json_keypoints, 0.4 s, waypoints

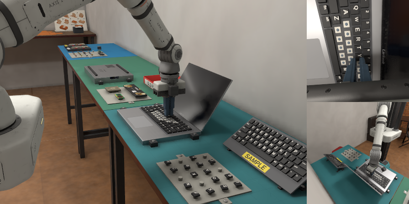R 592 376 842, 0 -1 -100, 99 15 0, 8. Base. Camera 275 -680 1256, 22 92 -32, 97 -23 1
{"arm": {"points": [592.3, 376.8, 962.2, 578.6, 373.9, 842.2, 605.8, 378.0, 842.1]}, "base": [0.0, 0.0, 0.000]}

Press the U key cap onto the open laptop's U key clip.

{"arm": {"points": [585.0, 215.5, 978.0, 561.2, 211.3, 858.1, 608.5, 218.3, 858.0]}, "base": [0.2, 0.0, 0.000]}
